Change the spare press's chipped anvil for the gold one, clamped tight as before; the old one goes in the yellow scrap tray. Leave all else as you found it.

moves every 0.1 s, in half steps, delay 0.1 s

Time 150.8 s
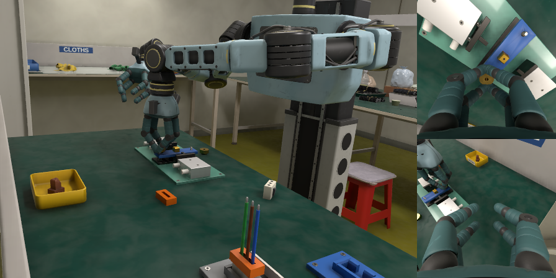C516 R442546526481559421403500524024t519480631i519520631m481521631r481480631e510535615 L474568470500600500593500463000t519502629i519496631m481498630r481505630e541506433

L504496501500488500500t500492496i500517491m500514492r500484492
L503496501500470500500t500496498i500511494m500509495r500490495
L503496501500430500500t500504500i500501498m500499499r500499498
L503496501500392500500t500509502i500494500m500492501r500507501e503512501
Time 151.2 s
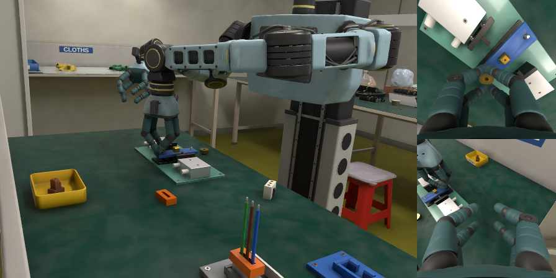C516 R442545526481559421403500524024t519480631i519520631m481521631r481480631e510535615 L474568470500600500598500478000t519504629i519496630m481497630r481504630e541506434

L504496501498364501500t500509502i500491501m500490501r500509501
L504496501498354501500t500507502i500491502m500491501r500510502
L502498499498350501500t500502500i500493501m500493501r500507501
L502500499501348502500i500498500m500498500r500502500
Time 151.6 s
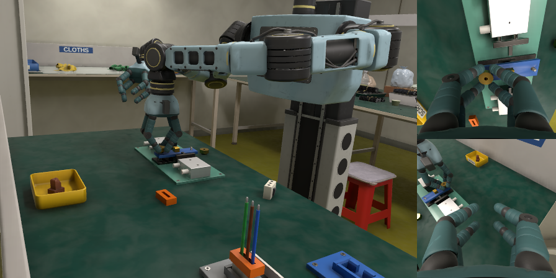C516 R442545526481559421403500524024t519480631i519520631m481521631r481480631e510535615 L474568470501600500582500557009t519513631i519488631m481487631r481513631e541507434

L502500499501348502500m500501500r500499500
L504500499500348500500i500501500
L504498499500350500500i500501500
L502498499500350500500
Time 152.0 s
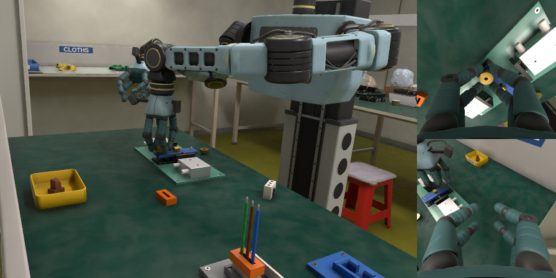C516 R442545526481559421403500524024t519480631i519520631m481521631r481480631e510535615 L474568470501600500507500600008t519512631i519487631m481487631r481513631e541508434

L502498499498350501500
L502498499498348501500
L504498501500348500500
L504498501500348500500
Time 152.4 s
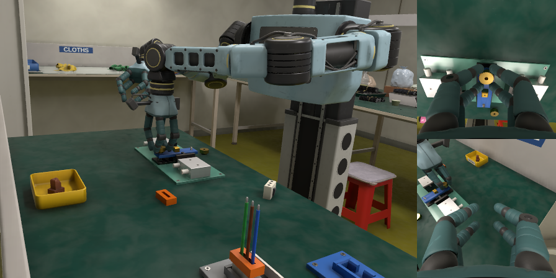C516 R442545526481559421403500524024t519480631i519520631m481521631r481480631e510535615 L474568470500600500420500560008t519512631i519488631m481488631r481512631e541509434

L504500499500348500500
L502500499500350500500
L502500499500350500500
L503498501500350500500
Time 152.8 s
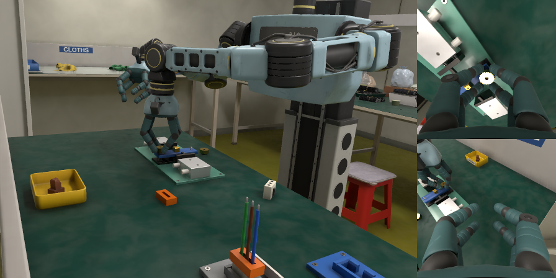C516 R442545526481559421403500524024t519480631i519520631m481521631r481480631e510535615 L474568470500600500401500486008t519512631i519488631m481488631r481512631e542510433

L503498501500348500500e501514504
L503498501500348500500
L502500499500348500500
L504500499499350498500
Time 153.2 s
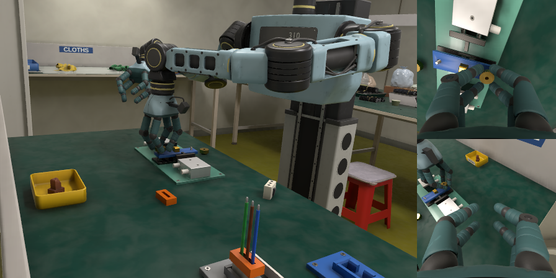C516 R442545526481559421403500524024t519480631i519520631m481521631r481480631e510535615 L474568470500600500449500414008t519512631i519488631m481488631r481512631e542512434

L504498499500350500500
L503498501500348500500
L502498499500348500500
L502500499500356500500
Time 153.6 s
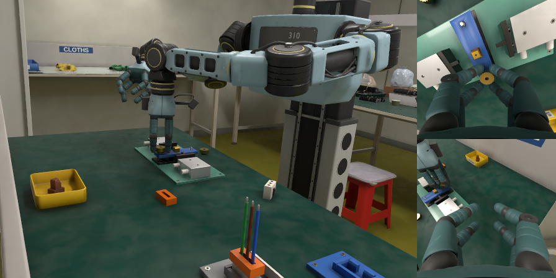C516 R442545526481559421403500524024t519480631i519520631m481521631r481480631e510535615 L474568470500600500535500406008t519512631i519488631m481488631r481512631e542514434

L504498499500398500500
hold
L504500501500482500500
L502500499
